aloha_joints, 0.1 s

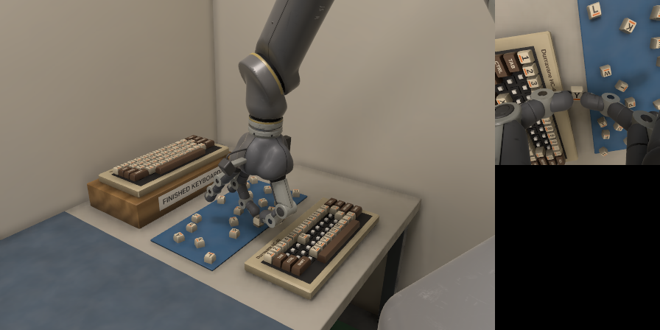R joints 8 33 6 114 -13 34 -16, 568 -17 66, 7 2 -100, 99 15 7, 8, tips 0 -18 158, 30 114 166, 0 14 161, -30 114 166. Torso joints 812. Camera -16 405 497, 76 -51 -41, -56 -83 0
[0.132, 0.579, 0.104, 1.992, -0.230, 0.590, -0.278, 0.05, 0.000, -0.018, 0.158, 0.030, 0.114, 0.166, 0.000, 0.014, 0.161, -0.030, 0.114, 0.166, 0.812]

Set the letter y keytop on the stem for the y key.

[0.063, 0.556, -0.016, 2.036, -0.151, 0.557, -0.001, 0.00, 0.000, -0.016, 0.157, 0.030, 0.113, 0.166, 0.000, 0.011, 0.159, -0.030, 0.113, 0.166, 0.812]
